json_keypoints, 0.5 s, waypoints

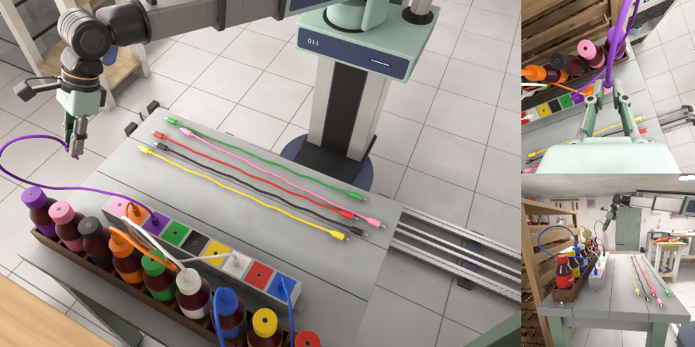R 829 -301 1062, 46 -11 -88, -32 -95 -5, 14. Base. Camera 1108 287 1666, -52 -29 -80, -48 88 -1
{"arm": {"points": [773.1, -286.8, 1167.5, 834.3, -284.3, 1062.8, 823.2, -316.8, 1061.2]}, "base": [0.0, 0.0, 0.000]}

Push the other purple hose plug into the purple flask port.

{"arm": {"points": [852.8, -331.3, 1136.0, 921.5, -341.3, 1037.6, 916.0, -360.5, 1037.8]}, "base": [0.0, 0.1, 0.000]}
